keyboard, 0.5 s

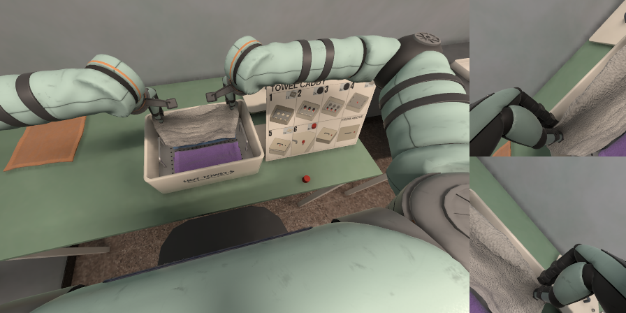R -7 362 368, 0 100 0, -26 0 97, 1, tips 12 29 105, 18 42 105, 6 43 106. L -204 361 314, 0 100 0, 26 0 -96, 1, tips 13 -29 106, 18 -44 106, 7 -42 105. Base. Camera 1403, 2 89 47, 100 -2 0

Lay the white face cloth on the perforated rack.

R> d1 f31 s4 x1 L> d1 f30 s3 x1
